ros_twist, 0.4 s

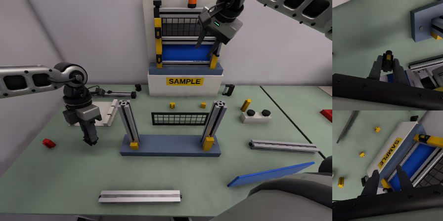R 508 -341 314, 47 -1 -88, 77 49 41, 41. L 445 115 107, -25 13 -96, -79 -60 12, 25. Base. Head -22 45. Camera 115 -31 480, 65 -27 -71, -38 -92 0

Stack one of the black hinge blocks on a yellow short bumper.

right_twist: {linear: {x: 0.000, y: 0.000, z: 0.000}, angular: {x: 0.00, y: 0.00, z: 0.00}}
right_gripper: {position: 0.041}
left_twist: {linear: {x: -0.023, y: -0.045, z: 0.130}, angular: {x: -0.39, y: -0.18, z: -1.28}}
left_gripper: {position: 0.015}
cmd_vel: {linear: {x: 0.000, y: 0.000}, angular: {z: 0.000}}
head: {pan: 0.00, tilt: 0.00}
